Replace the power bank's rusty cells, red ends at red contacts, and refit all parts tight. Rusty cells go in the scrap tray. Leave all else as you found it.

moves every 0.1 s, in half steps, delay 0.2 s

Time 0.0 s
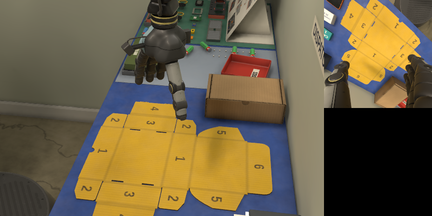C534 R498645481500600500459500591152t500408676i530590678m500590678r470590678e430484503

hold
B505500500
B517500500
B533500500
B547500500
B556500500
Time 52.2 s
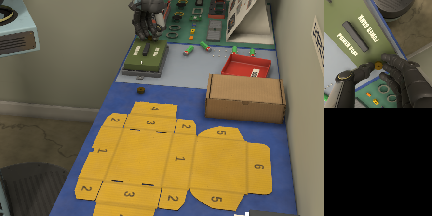C534 R487681641500600500419500558020t500479675i530516677m500522678r470515677e452514588

R500502500500386502500t500502500m500496499r500501500
R500502500500388500500t500501500i500502500
R500502500500392500500m500497499r500502500
R498502498500394500500t500501500
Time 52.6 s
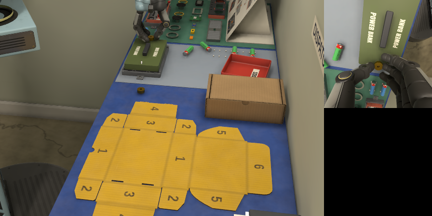C534 R487681641500600500401500483021t500478676i530517677m500522678r470516677e459519578

R500502498500396500500t500501500i500501501
R500502498500398500500
R500502498500404500500t500501500
R500502498498436500500
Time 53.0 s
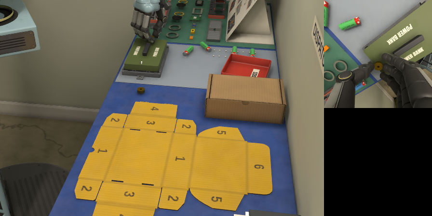C534 R486681641500600500438500422021t500478676i530518678m500522678r470517677e464524568

R500502500500472500500t500501500
R500502500
hold
hold
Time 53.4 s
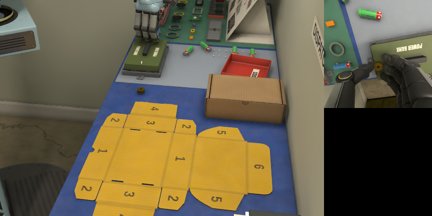C534 R487681641500600500463500407022t500477676i530519678m500522678r470517677e467527565

Rt500501500m500499500
R500500500498504500500t500501500m500499500
Rt500499500i500501500m500501500
R498500500500510500500r500501500
R498498500502542500500t500498500i500502500m500501500r500502500
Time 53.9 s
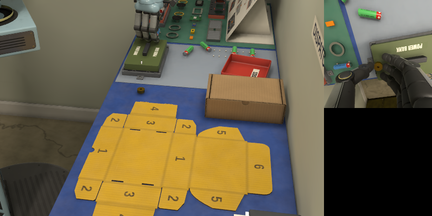C534 R487681641500600500461500408022t500477677i530519678m500523678r470517677e466526565

R498498500500578500500i500502500m500502500r500503500
R500498500500600500500t500495500i500505500m500505500r500505500
R500498500500604500500i500506500m500504500r500506501
R502496498500606500500m500502500r500506501
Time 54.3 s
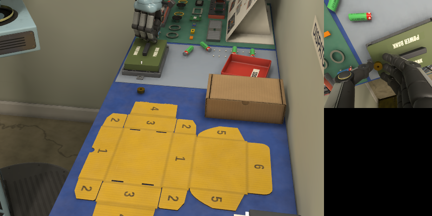C534 R486681641500600500432500427026t500475677i530520678m500524678r470519677e463522571

R500496500500606500500m500499500
R500498502500606500500t500500499
R500500500500608500500r500501500
R500500498500612500500
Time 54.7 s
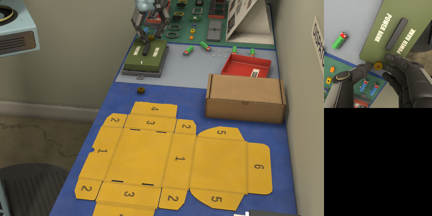C534 R486680641500600500400500492032t500471677i530526678m500527678r470525678e457517580

R500500500500614500500
R500500500500616500500
R500500500500616500500
R500500500500616500500
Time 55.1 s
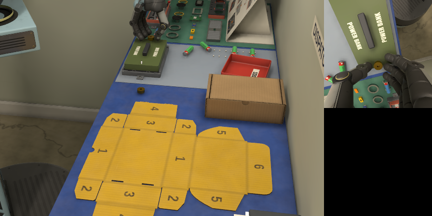C534 R486681641500600500423500564031t500472676i530526678m500526678r470526678e451513590

R500500500500616500500
R500498500500616500500
R500500498500616500500
R500500498500616500500
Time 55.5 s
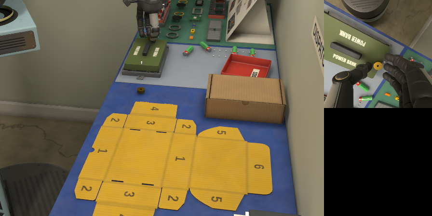C534 R487681641500600500494500600031t500472676i530526678m500526678r470526678e444511599

R498500500500616500500
R498500500500616500500
R500500500500616500500
R500500500500616500500
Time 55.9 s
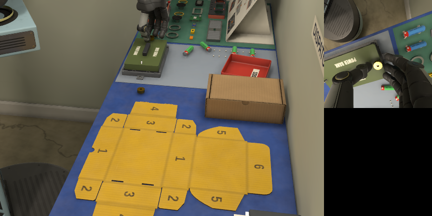C534 R487681641500600500568500573031t500472676i530526678m500526678r470526678e438511609

R500500500500616500500
R498500500500616500500
R500500498500616500500
R500500498500616500500
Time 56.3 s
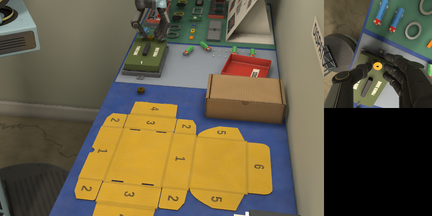C534 R487681640500600500600500500031t500472676i530526678m500526678r470526678e432511618

R500500500500616500500
R500500500500618500500
R500500500500618500500
R500502500500616500500
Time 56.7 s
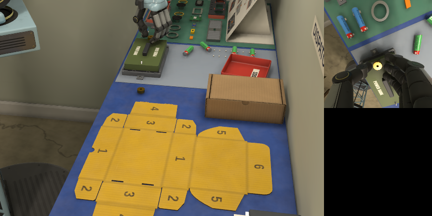C534 R487681640500600500569500428031t500472676i530526678m500526678r470526678e426513628

R500502500500612502500
R500500500500610502500
R500500498498608500500
R500502498498608500500
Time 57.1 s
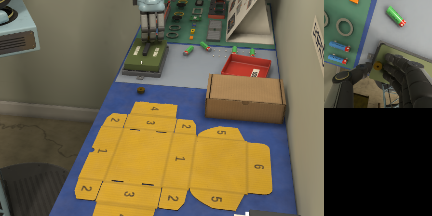C534 R487681640499600501496501400031t500472676i530526678m500526678r470526678e420517637

R500502500498606500500
R500502500500606500500
R500502500500604500500
R500504500500604500500e468536549
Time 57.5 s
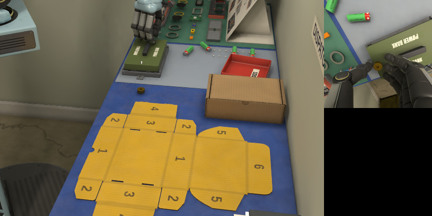C534 R487681640500600500429500430031t500472676i530526678m500526678r470526678e413522647

R500502498500584500500
R500502500500546500500
R500500498
hold
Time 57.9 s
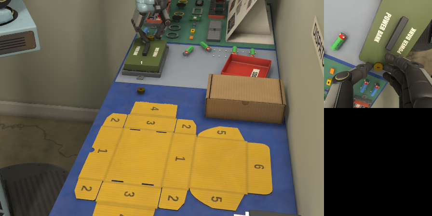C534 R487681640500600500401500486031t500472676i530526678m500526678r470526678e409527654

hold
Rt500501500i500498500m500498500r500498500
R502500500500496500500t500505500i500495500m500494500r500495500
Ri500495500r500495500
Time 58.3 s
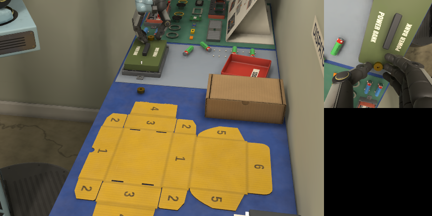C534 R487681640500600500401500488031t500472676i530526678m500526678r470526678e409527654

R502500500500490500500t500505500i500495500r500495500
R500500498500458500500t500501499i500499499m500498499r500499499
R502500498500422500500t500505498i500497499m500496498r500497499
R502500498500400500500t500511496i500495498m500493498r500495498
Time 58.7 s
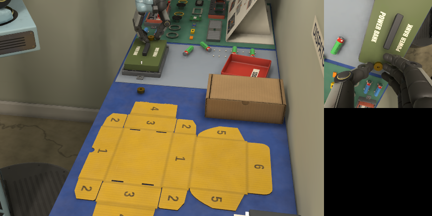C534 R487681640500600500402500482022t500477676i530521678m500522679r470521678e410526653

R502498500500396498500t500515495i500493498m500491497r500493498
R500498500500394498500t500515494m500490496
R498498500500394500500i500494498m500487496r500494498
R498498498500392500500t500511496i500497499r500497499
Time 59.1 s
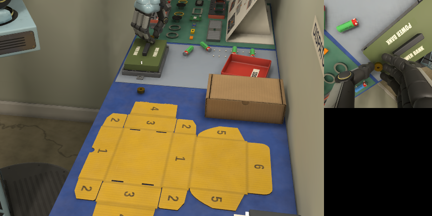C534 R487681640500600500434500424019t500480675i530516676m500523678r470515676e416521644

R498498498500392500500t500509497i500499500m500489497r500499500
R498498496500388500500t500506498i500502501m500491498r500502501
R500498498500386500500t500506498i500503501m500492498r500503501
R500500496500384500500t500504498i500503501m500493498r500503501
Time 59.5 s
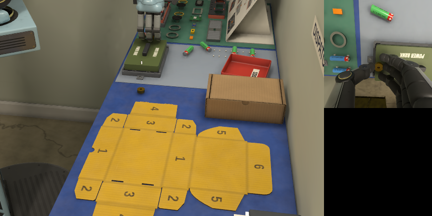C534 R487681641500600500504500400019t500479675i530512675m500522678r470512675e422516635

R500500496500384500500t500504499i500503501r500503501
R500498498500384500500
R500498498500382502500t500506499
R502500498500382502500t500507498
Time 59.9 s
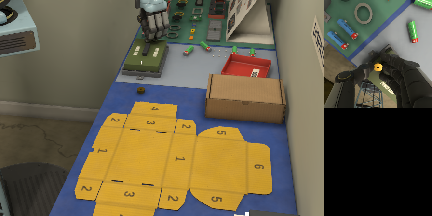C534 R487681641500600500574499433020t500478675i530515676m500521678r470515676e428513625

R502500498500382500500
R502500498500384500500t500506498
R502500498500384500500m500495499
R502500498500384500500t500505498
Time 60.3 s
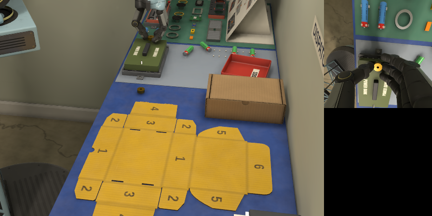C534 R486681641500600500600500509020t500477676i530516677m500521678r470516677e435511615

R502500498500382500500m500496499
R502500498500382500500
R504500498500384500500
R502500500500384500500t500506498
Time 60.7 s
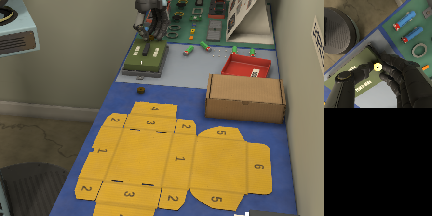C534 R486681641500600500562500578020t500477676i530516677m500521679r470516677e441511606

R502500500500384502500
R502500500500382502500
R502502500500382500500
R500500500500382500500m500495498e528512457
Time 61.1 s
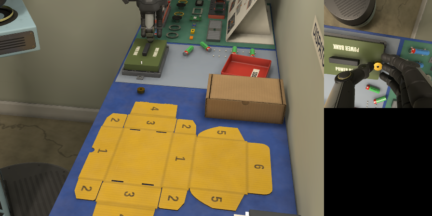C534 R486681641500600500486500599020t500477676i530516677m500521679r470516677e447512596

R500500500500384500500
R500502500500384500500
R500502500500386500500
R500500500498388500500m500494498
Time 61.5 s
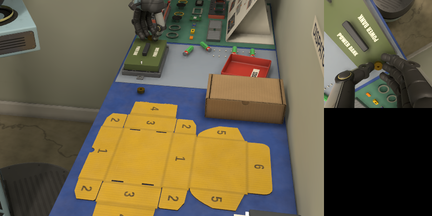C534 R487681641500600500418500558020t500478675i530516677m500522678r470516677e453515586

R500500500500390500500
R500500500500392500500t500505498m500493498
R500502500500394500500
R500502500500396500500
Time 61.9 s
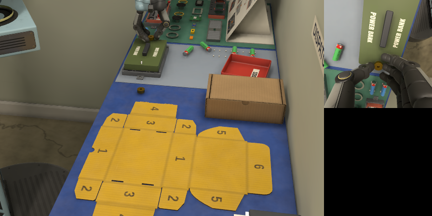C534 R487681641500600500401500484020t500478675i530516677m500522678r470516677e459519576

R498500500500396500500
R498500500500396500500t500506498m500492498r500499500
R500502500500416500500i500499500
R500500500500454500500
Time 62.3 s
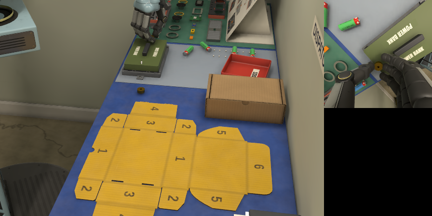C534 R486681641500600500437500422020t500479675i530516677m500522678r470516677e465525567

R500500498
R500500500500498500500m500493498
Rt500505499i500501500r500501500
Rt500504499
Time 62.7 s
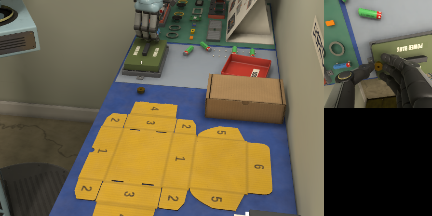C534 R486681641500600500463500407020t500479675i530515677m500522678r470515677e467527565

Rt500503499m500495498
R500500500500502500500t500501499m500498499
R500500498500504500500t500500499i500499500m500501500
R500498498500504500500i500501500
R500498500500508500500t500499500m500501500r500501500
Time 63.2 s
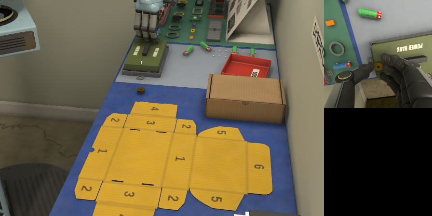C534 R486681641500600500462500407021t500478675i530516677m500522678r470516677e466527565

R500498500500538500500i500502500m500501500
R500498500500574500500t500497500i500503500m500503500r500503500
R500496498500598500500t500495500i500504500m500504500r500504500
R500496500500604500500r500504500
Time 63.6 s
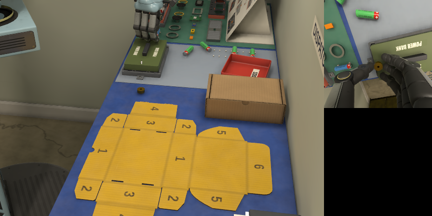C534 R486681641500600500447500415023t500477675i530517677m500523678r470517677e464524568

R500498498500606500500i500505501m500502500r500506501
R500498500500606500500i500505501r500505501
R500498500500608500500t500500501m500499500r500505501
R500500500500608500500t500500501i500503501
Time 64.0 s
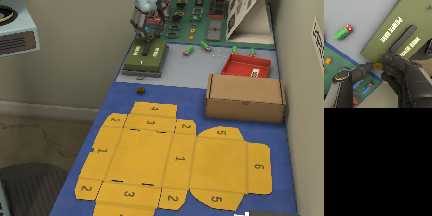C534 R486680641500600500404500472031t500472675i530522677m500527679r470522677e458518577

R500500500500610500500
R500500500500614500500
R500500500500616500500i500501500
R500500500500616500500
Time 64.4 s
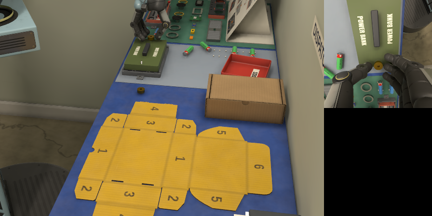C534 R486680641500600500411500546031t500472676i530525678m500526678r470525678e452514587

R500500500500616500500
R500498500500616500500
R500498500500616500500
R500500498500616500500
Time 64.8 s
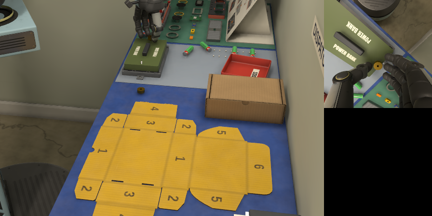C534 R487680641500600500472500596031t500472676i530526678m500526678r470526678e446512597

R500502498500616500500
R500500500500616500500
R500500500500616500500
R500500500500616500500
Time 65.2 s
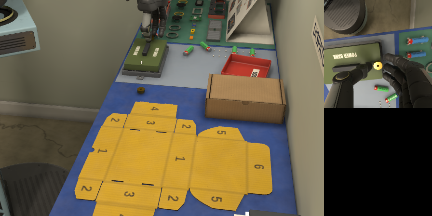C534 R487681640500600500551500586031t500472676i530526678m500526678r470526678e440511606

R500500500500616500500
R500500500500616500500
R500500500500616500500
R500500500500616502500
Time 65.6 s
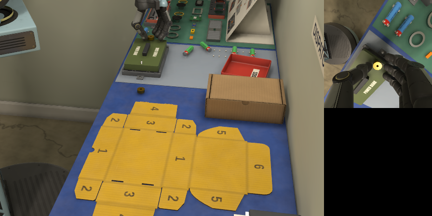C534 R487680640500600500597500523031t500472676i530526678m500526678r470526678e434511615

R500500500500616502500
R500502500500618500500
R498502498498618500500
R498500500498616500500
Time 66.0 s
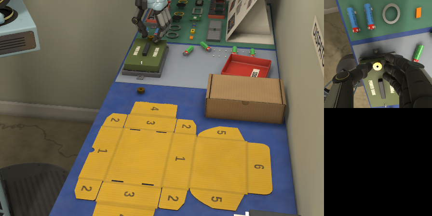C534 R487680640499600500583501445031t500472676i530526678m500526678r470526678e428513625

R500500500500614500500
R500502500500614500500
R502500498500612500500
R500500500498610500500
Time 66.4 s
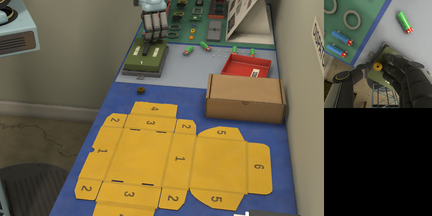C534 R487681640500600500517500402031t500472676i530526678m500526678r470526678e422516635

R500502500498606500500
R500504500498606500500
R500504498500606500500
R500502498500604500500
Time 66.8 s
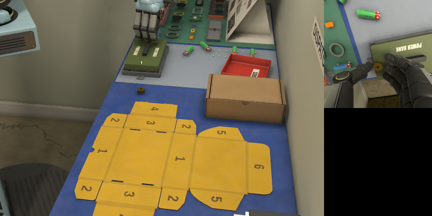C534 R487681640500600500445500417031t500472676i530526678m500526678r470526678e415521645

R500502498500602500500
R500502500500588500500
R500502500500552500500e483520527
hold
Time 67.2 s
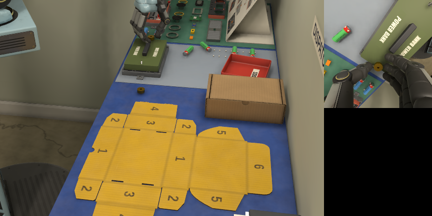C534 R487681640500600500403500474031t500472676i530526678m500526678r470526678e410526653

hold
hold
R500500500500498500500t500503500i500497500m500496500r500498500
R500500500500496500500t500505500i500495500m500494500r500496500
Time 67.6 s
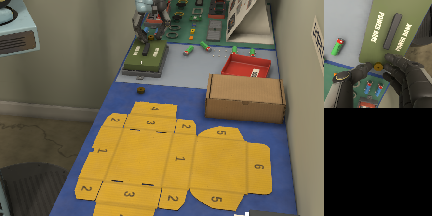C534 R487681640500600500401500488031t500472676i530526678m500526678r470526678e409527654

R500500500500494500500t500505500
R500500500500488500500t500504500i500496500r500496500
R500500500500458500500t500503499i500499500m500497499r500500499
R500500500500424500500t500508497i500497499m500495498r500498499
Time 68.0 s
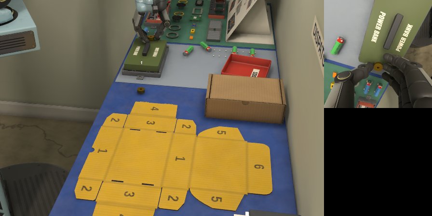C534 R487681640500600500401500484022t500476676i530521678m500522679r470522678e409527654

R500500498500402500500t500513495i500495498m500492497r500495498
R500498500500396498500
R500498500500394500500m500491497
R500498498500392500500t500512496i500496499m500489497r500496500
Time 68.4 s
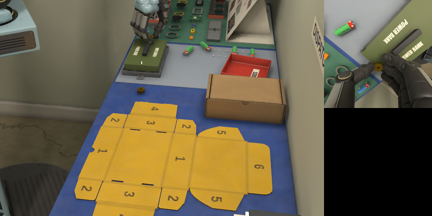C534 R487681640500600500428500431019t500479675i530517677m500522678r470518676e414522647

R500498498500392500500t500511496i500498500m500489497r500498500
R500498498502392500500t500510496m500490497
R500498498502390500500t500508497i500501500m500492497r500501500
R502498498502386500500t500506498i500502501m500493498r500502501
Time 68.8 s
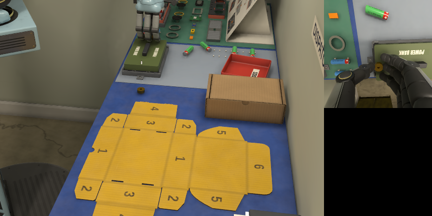C534 R487681641500600500494499400019t500480675i530514676m500522678r470515676e420517637

R500498496500384500500t500504499i500503501r500503501
R502498496500382500500
R502498498500382500500
R502498498502384500500t500505498m500495498
